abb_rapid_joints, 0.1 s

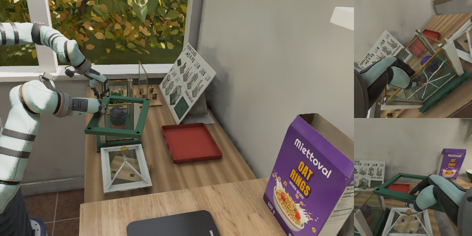R joints 30 40 0 134 64 -101 108, 501 -208 277, 42 59 -69, 88 -44 16, 3, tips 10 25 104, 13 52 105, 5 30 62. L joints 80 45 -66 105 78 -94 101, 537 58 185, 0 -3 -100, -99 11 0, 0, tips 13 -32 104, 16 -44 103, 4 -44 102. Torso joints 253. Base. Camera 420 -929 712, 36 77 -53, 92 -37 9
T_ROB_R: MoveAbsJ [29.6,39.8,-0.3,133.9,64.0,-100.7,108.4], vmax, fine, tool0;
T_ROB_R: g_MoveTo 2.7;
T_ROB_R: Set_thumb [10.0,25.5,103.8];
T_ROB_R: Set_index [12.9,51.7,105.0];
T_ROB_R: Set_middle [4.8,29.9,61.6];
T_ROB_L: MoveAbsJ [80.2,44.7,-65.7,105.3,78.2,-94.4,100.6], vmax, fine, tool0;
T_ROB_L: g_MoveTo 0.0;
T_ROB_L: Set_thumb [12.8,-32.5,104.4];
T_ROB_L: Set_index [16.4,-43.9,103.2];
T_ROB_L: Set_middle [4.3,-44.0,102.0];
Set_torso [253.3];
Set_base [0.0,0.0,0.0];

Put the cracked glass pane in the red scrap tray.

T_ROB_R: MoveAbsJ [29.5,39.8,-0.3,134.0,63.8,-100.6,108.3], vmax, fine, tool0;
T_ROB_R: g_MoveTo 0.0;
T_ROB_R: Set_thumb [14.1,52.5,91.8];
T_ROB_R: Set_index [18.3,24.2,90.4];
T_ROB_R: Set_middle [4.8,29.9,61.8];
T_ROB_L: MoveAbsJ [80.5,44.9,-65.6,105.4,78.7,-94.7,100.8], vmax, fine, tool0;
T_ROB_L: g_MoveTo 0.1;
T_ROB_L: Set_thumb [13.4,-48.9,97.7];
T_ROB_L: Set_index [17.0,-36.7,99.9];
T_ROB_L: Set_middle [4.2,-36.9,97.5];
Set_base [0.0,-0.2,0.0];
